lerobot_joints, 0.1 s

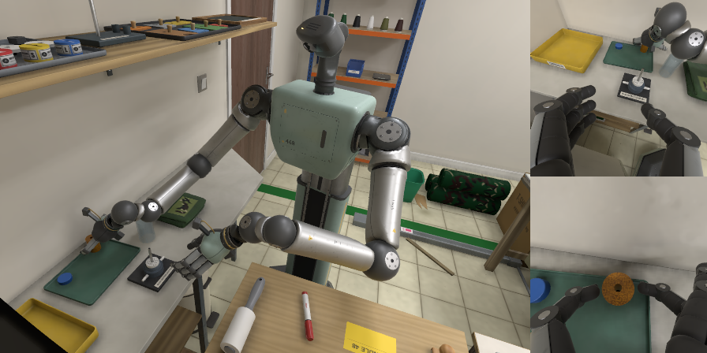R joints 28 30 -28 74 38 -80 130, 654 -522 39, 29 -64 -71, -88 -46 6, 50, tips 0 -34 131, 23 102 129, 0 33 132, -23 103 129. L joints 47 21 -48 102 -59 -29 158, 581 -99 188, 37 -70 -61, -89 -47 1, 66, tips 0 42 145, 23 -41 146, 0 -41 146, -23 -41 146. Torso joints 774. Base. Camera 937 374 827, -70 -46 -54, -58 82 6
{"right_j1.pos": 27.7, "right_j2.pos": 30.5, "right_j3.pos": -27.7, "right_j4.pos": 73.6, "right_j5.pos": 37.9, "right_j6.pos": -79.6, "right_j7.pos": 130.4, "right_grip.pos": 39, "right_thumb_x.pos": 0.0, "right_thumb_y.pos": -34.5, "right_thumb_z.pos": 130.5, "right_index_x.pos": 23.0, "right_index_y.pos": 102.4, "right_index_z.pos": 129.1, "right_middle_x.pos": 0.0, "right_middle_y.pos": 32.8, "right_middle_z.pos": 132.3, "right_ring_x.pos": -23.0, "right_ring_y.pos": 102.5, "right_ring_z.pos": 129.1, "left_j1.pos": 47.3, "left_j2.pos": 21.5, "left_j3.pos": -47.9, "left_j4.pos": 101.8, "left_j5.pos": -59.2, "left_j6.pos": -28.7, "left_j7.pos": 158.0, "left_grip.pos": 52, "left_thumb_x.pos": 0.0, "left_thumb_y.pos": 42.5, "left_thumb_z.pos": 144.6, "left_index_x.pos": 23.0, "left_index_y.pos": -41.0, "left_index_z.pos": 146.2, "left_middle_x.pos": 0.0, "left_middle_y.pos": -41.0, "left_middle_z.pos": 146.2, "left_ring_x.pos": -23.0, "left_ring_y.pos": -41.0, "left_ring_z.pos": 146.2, "t1.pos": 773.6, "forward.pos": 0.0, "left.pos": 0.0, "turn_left.pos": 0.0}

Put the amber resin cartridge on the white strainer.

{"right_j1.pos": 27.6, "right_j2.pos": 30.4, "right_j3.pos": -27.6, "right_j4.pos": 73.7, "right_j5.pos": 37.8, "right_j6.pos": -79.5, "right_j7.pos": 130.4, "right_grip.pos": 38, "right_thumb_x.pos": 0.0, "right_thumb_y.pos": -33.5, "right_thumb_z.pos": 128.5, "right_index_x.pos": 23.0, "right_index_y.pos": 102.5, "right_index_z.pos": 129.0, "right_middle_x.pos": 0.0, "right_middle_y.pos": 31.8, "right_middle_z.pos": 130.3, "right_ring_x.pos": -23.0, "right_ring_y.pos": 102.7, "right_ring_z.pos": 128.9, "left_j1.pos": 47.3, "left_j2.pos": 21.5, "left_j3.pos": -47.9, "left_j4.pos": 101.8, "left_j5.pos": -59.1, "left_j6.pos": -28.7, "left_j7.pos": 158.0, "left_grip.pos": 52, "left_thumb_x.pos": 0.0, "left_thumb_y.pos": 42.7, "left_thumb_z.pos": 144.5, "left_index_x.pos": 23.0, "left_index_y.pos": -40.6, "left_index_z.pos": 146.5, "left_middle_x.pos": 0.0, "left_middle_y.pos": -40.6, "left_middle_z.pos": 146.5, "left_ring_x.pos": -23.0, "left_ring_y.pos": -40.6, "left_ring_z.pos": 146.5, "t1.pos": 773.6, "forward.pos": -0.3, "left.pos": 0.0, "turn_left.pos": 0.0}
